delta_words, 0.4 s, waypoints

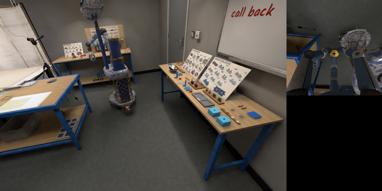R -889 501 2031, 0 100 0, 97 0 -25, 19, tips 0 -17 146, 15 9 146, -16 8 146. Base. Camera 1392, -5 53 85, 100 9 0

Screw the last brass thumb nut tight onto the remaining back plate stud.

R right 0 close 15t500505498i493496497m506495497 B497494479
